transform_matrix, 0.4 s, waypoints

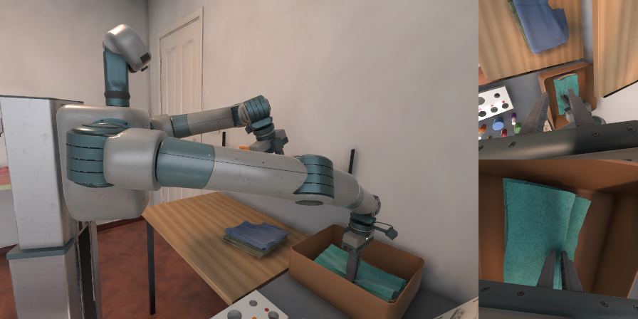R 783 -163 52, -1 4 -100, -90 -43 0, 12. L 561 -43 351, 43 5 -90, 82 40 41, 43. Base. Camera 225 -740 564, 25 95 -19, 97 -24 4
right matrix: 0.430 -0.903 -0.012 0.783 -0.902 -0.430 0.035 -0.163 -0.037 -0.004 -0.999 0.052; gripper: 0.012
left matrix: -0.376 0.823 0.426 0.561 0.917 0.395 0.047 -0.043 -0.130 0.408 -0.904 0.351; gripper: 0.043
base: 0.000 0.000 0.000

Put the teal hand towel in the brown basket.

right matrix: 0.430 -0.903 -0.014 0.779 -0.902 -0.430 0.032 -0.164 -0.035 -0.001 -0.999 0.050; gripper: 0.006
